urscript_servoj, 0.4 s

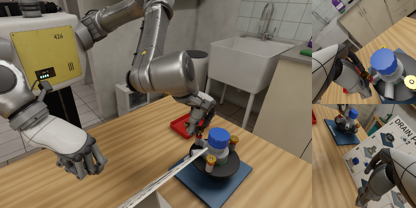R joints 99 74 -105 131 55 -44 70, 600 -178 133, 1 0 -100, 90 43 0, 23, tips 15 24 122, 17 78 124, 7 47 80, -11 44 71. L joints 110 27 -113 78 100 -91 145, 729 121 129, 0 0 -100, -14 -99 0, 10, tips 17 -33 122, 18 -70 124, 7 -48 72, -11 -45 63. Torso joints 631. Base. Camera 899 -278 477, -55 65 -53, 76 65 0
servoj([1.7257, 1.2890, -1.8293, 2.2780, 0.9598, -0.7758, 1.2205]) # right
rq_move(199) # right
set_thumb([0.015, 0.024, 0.122]) # right
set_index([0.017, 0.078, 0.124]) # right
set_middle([0.007, 0.047, 0.080]) # right
set_ring([-0.011, 0.044, 0.071]) # right
servoj([1.9253, 0.4793, -1.9732, 1.3647, 1.7509, -1.5963, 2.5300]) # left
rq_move(230) # left
set_thumb([0.017, -0.033, 0.122]) # left
set_index([0.018, -0.070, 0.124]) # left
set_middle([0.007, -0.048, 0.072]) # left
set_ring([-0.011, -0.045, 0.063]) # left
set_torso([0.631])
set_base([0.000, 0.000, 0.0000])

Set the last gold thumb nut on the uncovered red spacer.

rq_move(200) # right
set_index([0.017, 0.077, 0.124]) # right
servoj([1.9185, 0.4776, -1.9751, 1.3658, 1.7451, -1.5911, 2.5352]) # left
rq_move(255) # left
set_thumb([0.017, -0.037, 0.121]) # left
set_index([0.018, -0.067, 0.123]) # left
set_base([0.000, 0.000, 0.0002])
